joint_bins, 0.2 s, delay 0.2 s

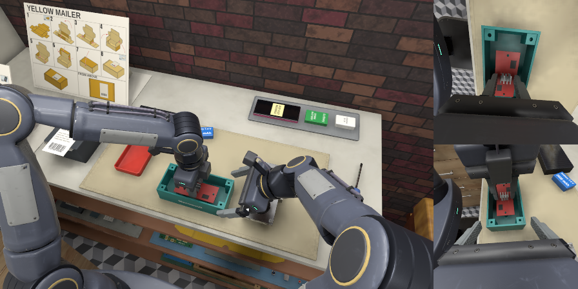R joints -2 24 0 111 34 51 67, 412 -56 869, -3 72 -69, 100 5 0, 110. L joints -5 35 33 103 -38 66 -30, 407 41 852, 0 0 -100, 100 5 0, 36. Torso joints 385. Base. Camera 69 -184 1542, 56 25 -79, 37 -93 -4

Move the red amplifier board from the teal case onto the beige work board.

128 128 128 128 128 128 128 255 128 128 128 128 128 128 128 69 128 128 128 128
